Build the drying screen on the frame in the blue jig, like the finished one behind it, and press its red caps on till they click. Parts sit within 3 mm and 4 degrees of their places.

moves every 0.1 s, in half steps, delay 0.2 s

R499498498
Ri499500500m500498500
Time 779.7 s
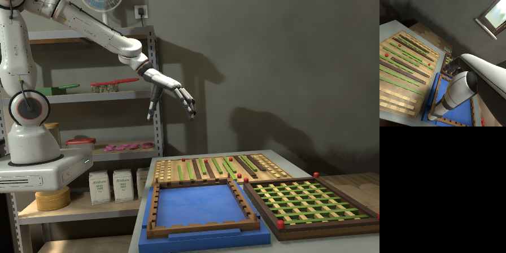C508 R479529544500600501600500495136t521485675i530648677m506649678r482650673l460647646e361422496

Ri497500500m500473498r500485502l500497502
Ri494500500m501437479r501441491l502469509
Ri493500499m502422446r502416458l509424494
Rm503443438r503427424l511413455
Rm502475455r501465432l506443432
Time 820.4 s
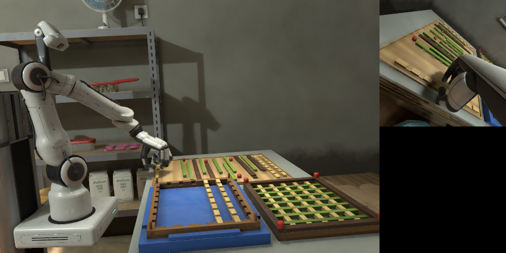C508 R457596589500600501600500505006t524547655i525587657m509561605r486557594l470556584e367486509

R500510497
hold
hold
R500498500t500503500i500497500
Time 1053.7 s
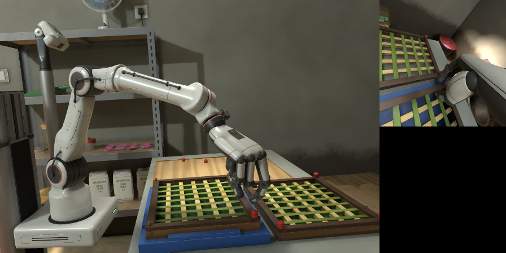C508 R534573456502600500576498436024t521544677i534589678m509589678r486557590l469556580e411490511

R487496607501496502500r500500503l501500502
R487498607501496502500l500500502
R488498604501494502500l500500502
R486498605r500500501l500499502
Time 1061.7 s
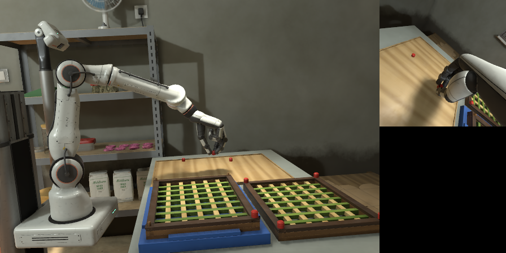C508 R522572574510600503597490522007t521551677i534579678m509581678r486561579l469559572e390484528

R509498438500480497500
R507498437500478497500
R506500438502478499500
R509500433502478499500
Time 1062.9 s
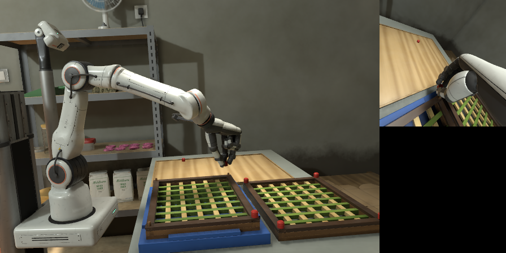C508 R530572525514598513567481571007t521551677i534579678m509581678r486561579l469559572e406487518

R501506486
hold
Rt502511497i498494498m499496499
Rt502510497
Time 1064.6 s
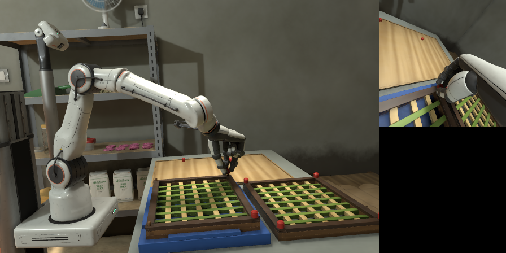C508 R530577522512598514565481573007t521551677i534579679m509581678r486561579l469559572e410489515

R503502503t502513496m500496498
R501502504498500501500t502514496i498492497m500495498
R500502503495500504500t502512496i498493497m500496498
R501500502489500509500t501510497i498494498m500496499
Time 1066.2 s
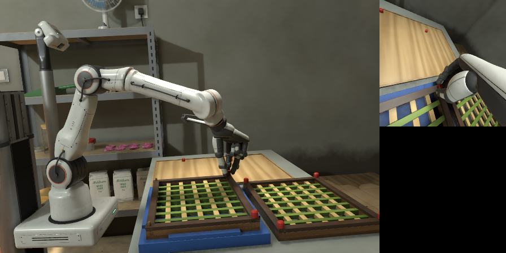C508 R531579523501600501566499575011t521549677i534582679m509583679r486561579l469559572e414491517

R499480498t500505500i500493499m500495499r500496515l501496512
R498482501t500507500m500493499
R498488501i500492499r500497512
Rt500506500i499495500m500495500
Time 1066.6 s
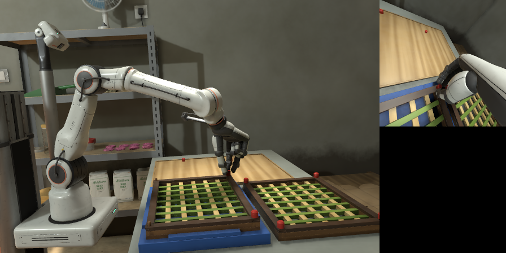C508 R531576523501600501566498575007t521551677i534578679m509581678r486557591l470555581e414490517

Rt500505500i500497500m500495500
R499502498t500505500m500495500
R499508498t500505499i500497499m500498499r500500499
R497520500t501508497i499496498m500497498r500501496l501501497
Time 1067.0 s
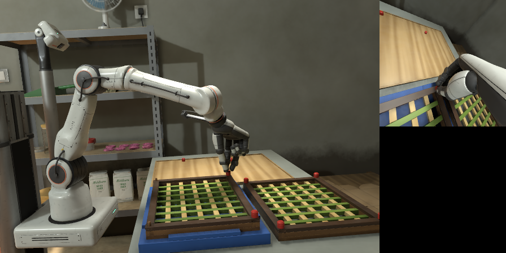C508 R531575523502600501566498575000t521558677i534574678m509575678r486557594l470555584e414490517

R496532501t501510496i498495498m500496498r500500496l501501496
R496540501t501513496i498494498m500495499r500500496
R496546501t501513496r500500496l501501496
R496548501r500500496
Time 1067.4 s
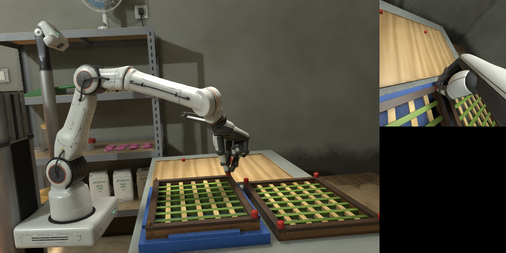C508 R532577523503600501566498575000t521559676i533572678m509573676r486557590l470556581e414490517

Rr500501496l501501497
Rr500501496l500501497
hold
R494546502r499501496l500501497
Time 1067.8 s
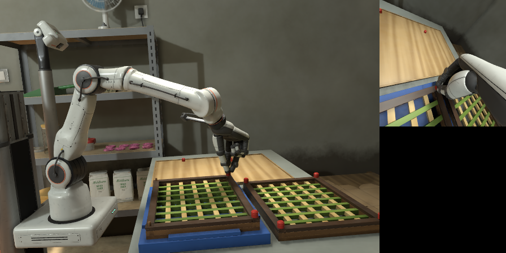C508 R531577523503600501566497575000t521559676i534572678m509572676r486558585l470557577e414490517

R494528502
R496510501l500501498
R496500501t501506498i499499499m500501500r500500502l501499501
R494496502t500496499i500507500m500508500r500500505l500499502
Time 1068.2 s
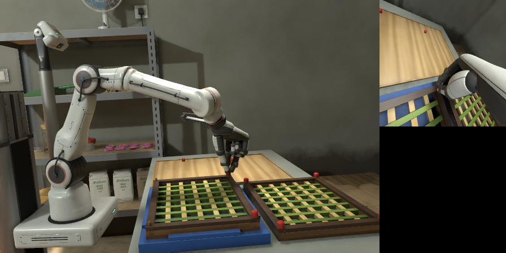C508 R531576523503600500566498575000t521559676i534573678m509572677r486559582l470558574e414491517

R496496501t500488500i501512500m500512501r500499506l500499507
Ri501511501m500512501r500499510l500498505
Rt500491501i500508500l500499503
R498502501l500500502
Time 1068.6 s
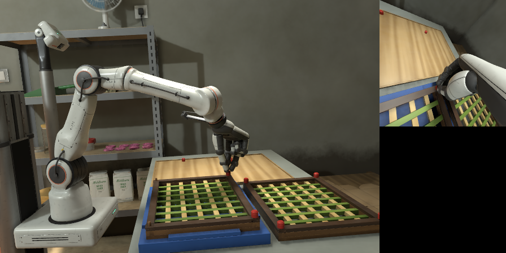C508 R531576523501600501566499575007t522553676i534581678m509581677r486558587l469557578e414491517

R498508501l500500502
R497514500
R499514498l500500502
R499510498l501500502
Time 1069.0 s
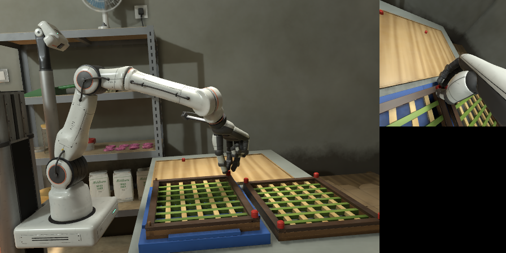C508 R531578523501600501566499575017t522547677i534586678m509586677r486557593l469556582e414491517

R497504500
R497500500
Rl500499501
Rt500503500i500498500m500498500
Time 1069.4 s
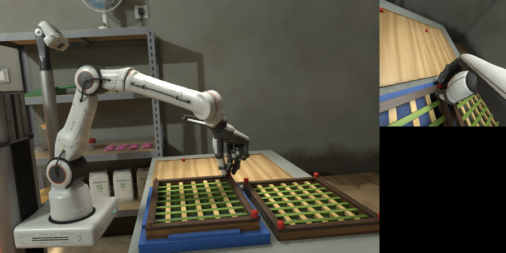C508 R531579523501600501566499575017t522547677i534586678m509586677r486557594l470556583e414491517

Rt500505500i500496500m500496500
Ri500496500
Rt500502500i500495500m500496500
Rt500499500i500495500m500496501
Rt500502499i500499500m500501500
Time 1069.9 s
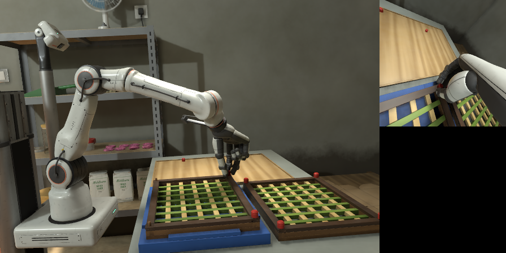C508 R531579523501600501566498575011t522550677i534583678m509582678r486557594l469555584e414491517

Rt500507498i499499499m500499499r500500499l501500499
Rt501512496i499497498m500497497r500500496l501501496
Rt501514496i499495498m500495498
R498494501r500500496l501501496
R498490501r500500496l501501497
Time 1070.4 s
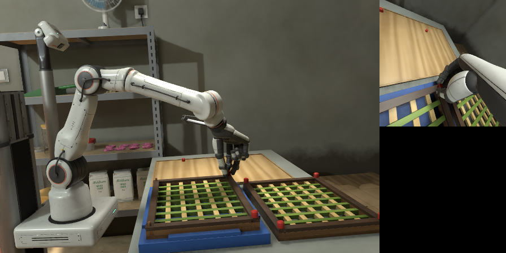C508 R531579523501600501566499575008t522552676i534582678m509582677r486557590l470556581e414491517

Rr500500496l501501497
Ri499495498r500501496l500501497
Rr500501496l500501497
hold
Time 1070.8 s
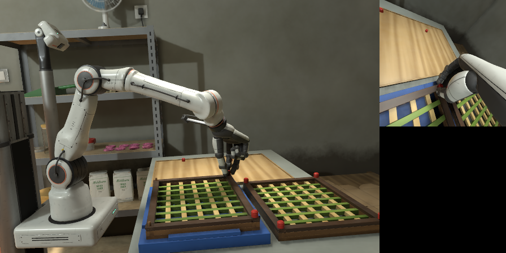C508 R531579523501600501566499575008t522552676i534581678m509582678r486558585l470558577e414491517

Rt501509497i499496499m500496498r500500498l500500498
R500496500t500503499i500499500m500499499r500500501l500500501
R500498500t500499500i500501500m500501500r500500502
Rt500499500i500502500m500502500
R497496500t500499500i500502500m500502500
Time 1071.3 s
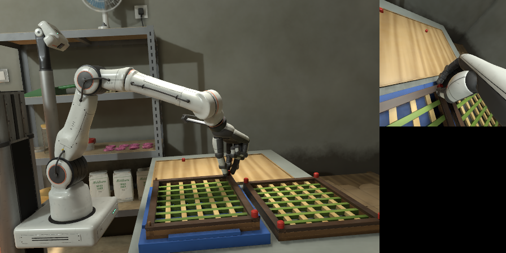C508 R531579523501600501566498575009t522551677i534581678m509582677r486558584l469558575e414491517

R497496500t500498500i500503500m500503500
R498496501t500494500i500506500m500506500r500500501l500499501
R500498516r500500503l500499502
R503500534500502500500t500496500r499501505
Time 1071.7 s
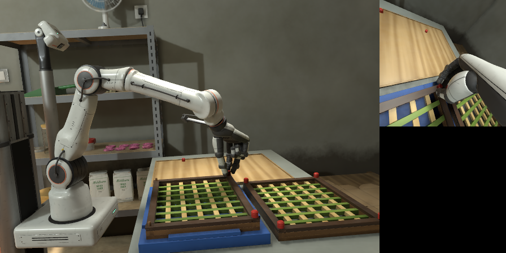C508 R531578523502600501566498575016t521548677i534585678m509586677r486558585l469558577e414491517

R506500555499504498500r499501505l500500502
R509498570500506500500r500500503l500500502
R513498588500506500500t500507498r500500503l500500502
R515498599500508497500t500502499r500499502l500500502
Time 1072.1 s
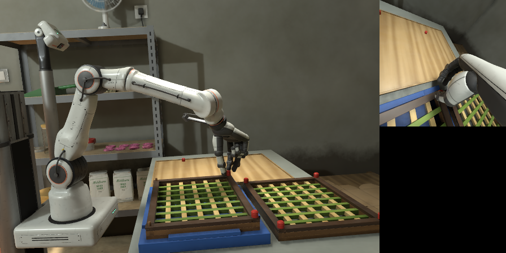C508 R533578534501600501568499573026t522542677i534589678m509589677r486558591l469557579e414490520

R513498606500508497500t500501500r500499502l500500502
R514496608500508497500r500499502l501500502
R514498605500508497500l501500502
R514498608502508499500
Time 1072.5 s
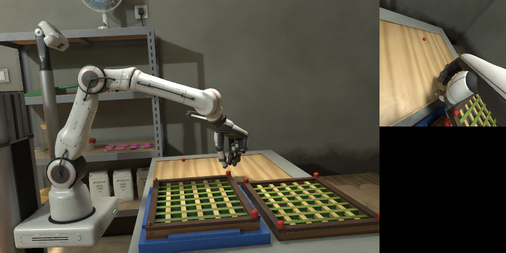C508 R536579554501600500572499570024t522544676i534589678m509589677r486557593l469557582e415490526

R514498608502506499500l500499501
R514496608502506496500l500499501
R514498605502508496500
R514496605502508499500l501499501
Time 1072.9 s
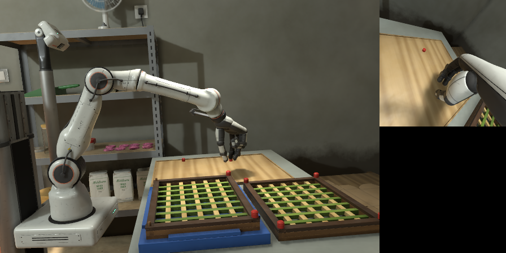C508 R540579581501600500576499565024t522544677i534589678m509589677r486557594l469556583e418493533

R514498605502508499500
R514498605500508497500
R514500605502508496500
R515504599503508497500
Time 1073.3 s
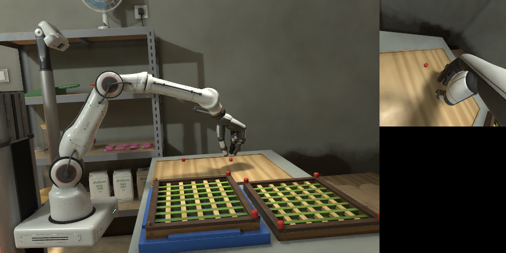C508 R543579601501600500580500560024t522544677i534589678m509589677r486557594l470555584e424497543

R512516586502506499500
R508528563502504499500
R505534537503504497500
R500532516
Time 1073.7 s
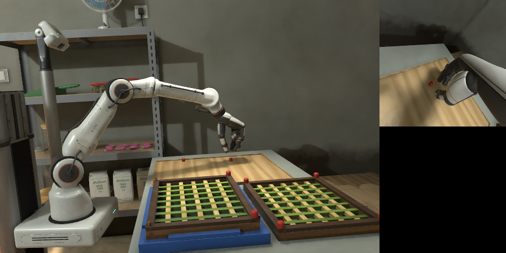C508 R546582623501600500583500556024t522544677i534589678m509589678r486557594l470555584e430504552

R498520501
hold
hold
hold
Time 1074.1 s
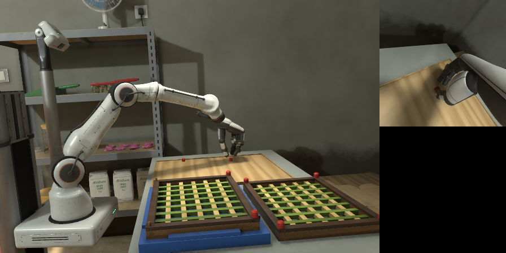C508 R546587626502600501583498555024t522544677i534589678m509589678r486557594l470555584e431506553

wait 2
R500496497
hold
R499498496
hold
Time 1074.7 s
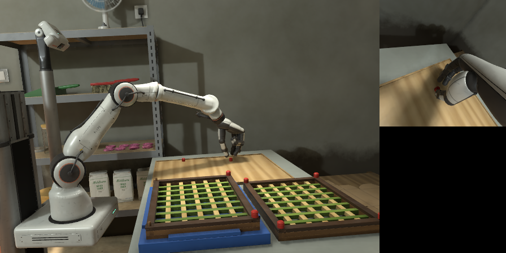C508 R546587626502600501583498555024t522544677i534589678m509589678r486557594l470555584e431506553

hold
hold
R497514497500502500500
R499530496
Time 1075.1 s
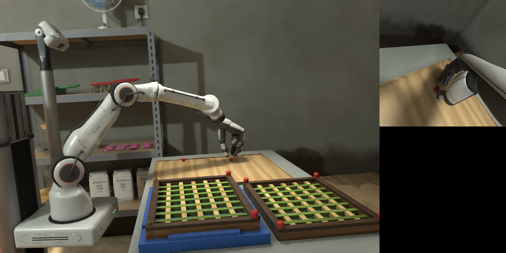C508 R546587625502600501583498555024t522544677i534589678m509589678r486557594l470555584e431505553

R497530497
R499514498
R499504498
hold
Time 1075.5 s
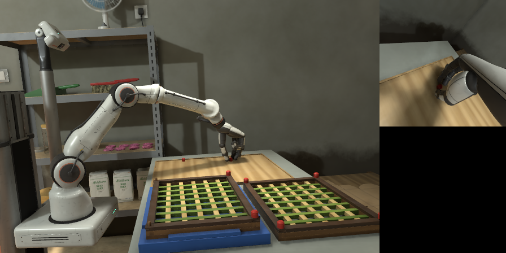C508 R547593625502600501584498554024t522544677i534589678m509589678r486557594l470555584e432506554

Rt500503500i500498500m500498500
Rt500505500i500496500m500496500
Ri500496500
Rt500506499i500496500m500496500
Rt500506499i500496500m500496500
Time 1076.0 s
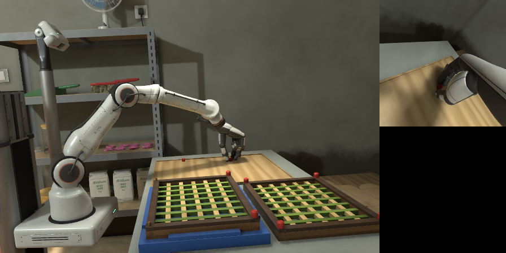C508 R546593625501600501584498554018t522546677i534586678m509586678r486557594l470555584e432506554

Rt500505500i500496500m500496500
Ri500495500m500496500
Rt500499500i499500500m500495500
Rt500502500i499499500m499500500
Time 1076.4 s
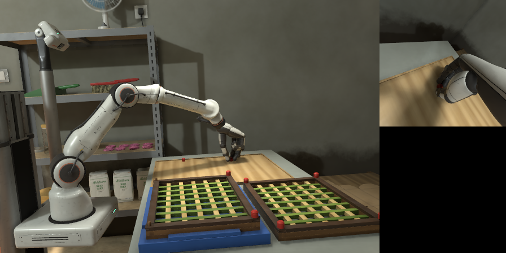C508 R546593625501600501584498554011t522550677i534582678m509582678r486557594l470555584e432506554

Rt500507498i499497499m499499499r500500498l500500499
Rt501512497i499494498m499498498r500500496l500501497
Rt501515496i499493498m500495498r500500496l501501496
Rt501513496m500495498r500500496l501501496
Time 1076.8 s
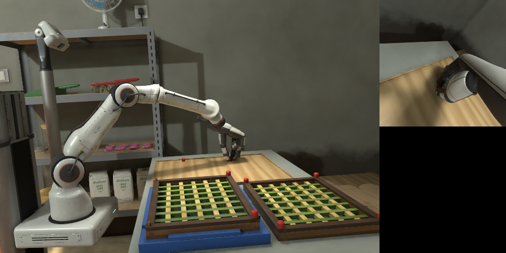C508 R546593625501600501584498554009t521551677i534582678m508581677r486557593l470556583e432506554

Ri499493498r500500496l501501496
Rr500500496
Rm500495498r500501496l500501497
Rr500501496l500501497
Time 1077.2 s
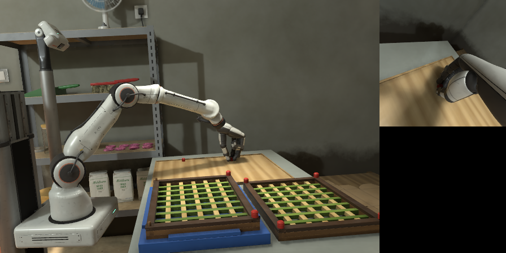C508 R547593625502600501584498554007t521552676i534581678m509580677r486557587l470557578e432506554

R497498497
R497484497r500501496l500501497
R497466497
R495444491500502497500
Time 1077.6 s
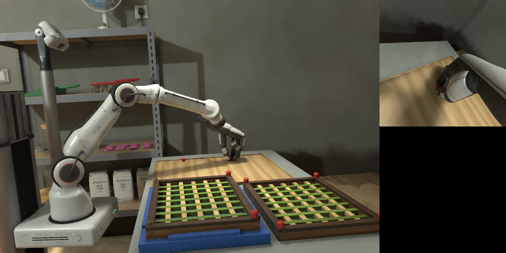C508 R546591625501600501584498554007t521552676i534581678m509580677r486558582l469558574e432506553

R491432479500506497500r499502498l500501498
R481430456502508499500
R471436431500510500500
R462454414500510500500r500502499
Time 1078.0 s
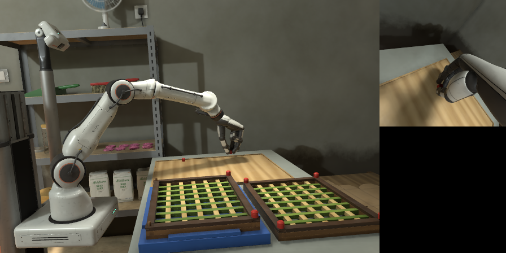C508 R545579620503600501586497551007t521552676i534581678m509580677r486560580l469560572e426501550

R459470407502510499500
R458484400502512499500
R457490398500512500500
R457496401498510501500
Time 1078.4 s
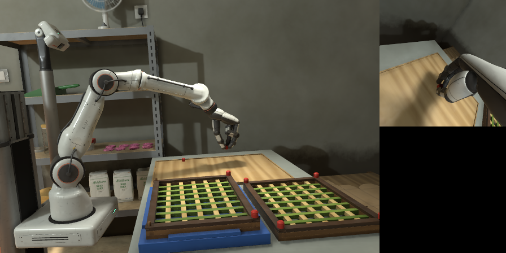C508 R535572597505600503590494543007t521552676i534581678m509580677r486561579l469560572e412491539

R457498401499510498500
R457500398499510498500
R458500400500510500500
R457500398498512501500
